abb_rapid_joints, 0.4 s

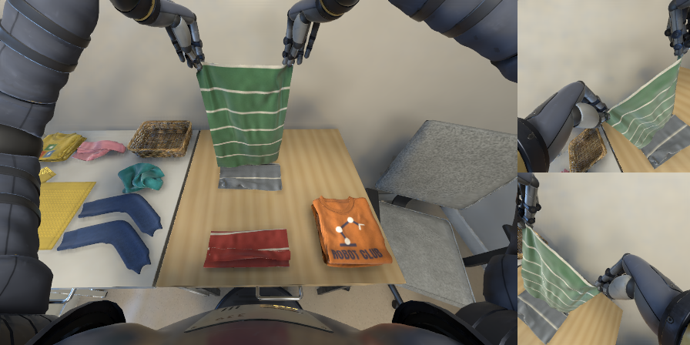R joints 111 35 -83 96 77 -72 53, 599 -73 1234, 15 15 -98, 95 23 18, 0, tips 14 45 124, 23 49 125, 4 51 126, -12 47 122, -28 49 109. L joints 89 39 -52 99 66 -88 42, 596 142 1229, 14 -17 -97, -96 21 -18, 0, tips 14 -42 125, 17 -52 126, 3 -48 124, -13 -47 122, -27 -49 110. Torso joints 702. Base. Head 0 52. Camera 125 0 1406, 61 0 -79, 0 -100 0
T_ROB_R: MoveAbsJ [111.4,35.2,-82.9,95.7,77.1,-71.7,52.9], vmax, fine, tool0;
T_ROB_R: g_MoveTo 0.0;
T_ROB_R: Set_thumb [13.8,45.0,124.3];
T_ROB_R: Set_index [23.4,48.5,125.2];
T_ROB_R: Set_middle [4.5,51.3,126.0];
T_ROB_R: Set_ring [-12.5,46.8,121.7];
T_ROB_R: Set_little [-27.8,49.4,109.3];
T_ROB_L: MoveAbsJ [88.8,38.6,-51.6,99.0,66.3,-87.9,42.2], vmax, fine, tool0;
T_ROB_L: g_MoveTo 0.0;
T_ROB_L: Set_thumb [13.6,-42.5,124.6];
T_ROB_L: Set_index [17.2,-51.8,125.8];
T_ROB_L: Set_middle [3.3,-48.0,124.5];
T_ROB_L: Set_ring [-12.6,-47.3,122.1];
T_ROB_L: Set_little [-27.1,-49.0,109.6];
Set_torso [701.9];
Set_base [0.0,0.0,0.0];
Set_head [0.1,52.1];

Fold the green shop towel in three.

T_ROB_R: Set_thumb [17.6,64.5,116.2];
T_ROB_R: Set_index [20.2,38.2,120.8];
T_ROB_R: Set_middle [4.8,44.4,122.6];
T_ROB_R: Set_ring [-12.5,47.3,121.7];
T_ROB_L: Set_thumb [17.7,-64.5,115.2];
T_ROB_L: Set_index [19.2,-36.9,120.0];
T_ROB_L: Set_middle [4.6,-43.8,122.1];
T_ROB_L: Set_ring [-12.6,-47.2,122.1];
T_ROB_L: Set_little [-27.0,-49.0,109.6];
Set_base [0.2,0.0,0.0];
Set_head [0.0,52.0];
